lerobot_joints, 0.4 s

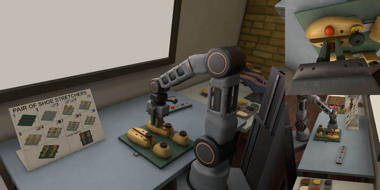R joints 49 -2 130 0 52 82, 268 -236 63, 0 0 -100, -75 66 0, 18. Torso joints 327. Base. Camera 306 690 600, 3 -92 -40, -100 -6 5
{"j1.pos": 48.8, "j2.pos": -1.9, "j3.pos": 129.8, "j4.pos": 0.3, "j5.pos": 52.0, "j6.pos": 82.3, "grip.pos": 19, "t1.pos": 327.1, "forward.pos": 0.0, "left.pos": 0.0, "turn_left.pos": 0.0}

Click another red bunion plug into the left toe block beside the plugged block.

{"j1.pos": 48.5, "j2.pos": -1.8, "j3.pos": 129.7, "j4.pos": -0.2, "j5.pos": 52.2, "j6.pos": 83.0, "grip.pos": 30, "t1.pos": 327.4, "forward.pos": 0.0, "left.pos": 0.0, "turn_left.pos": 0.0}
